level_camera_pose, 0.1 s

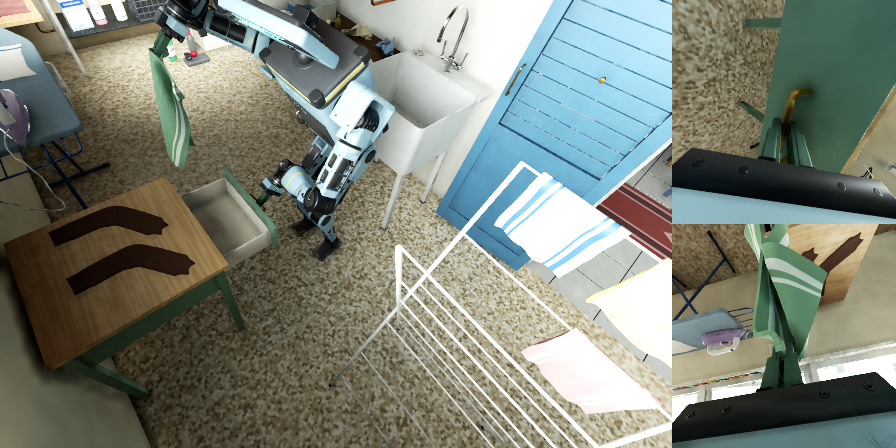R -501 571 1026, -55 71 -45, 63 -1 -78, 3. L -231 1201 962, -60 65 -47, -50 -76 -42, 10. Base. Camera 1806, 8 81 59, 100 -10 0
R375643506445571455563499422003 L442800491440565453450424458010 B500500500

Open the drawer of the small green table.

R375643506445571456563499422000 L444800490441565452450424459000
